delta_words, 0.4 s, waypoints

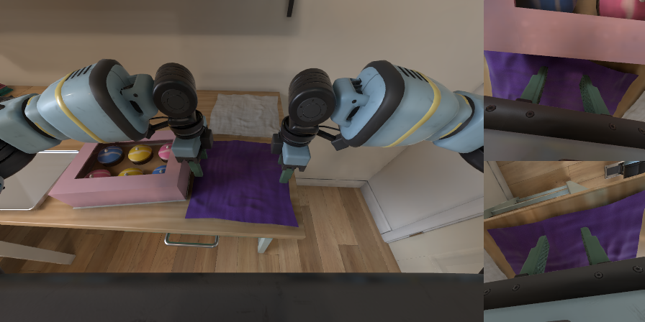R 111 354 248, -1 100 0, -8 0 -100, 50. L -113 354 267, 1 100 -1, 6 1 100, 50. Base. Head 0 52. Camera 403, 0 79 62, 100 0 0

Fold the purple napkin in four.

R down 34 tipaway 0 L down 35 tipaway 0 B500500500 E500500
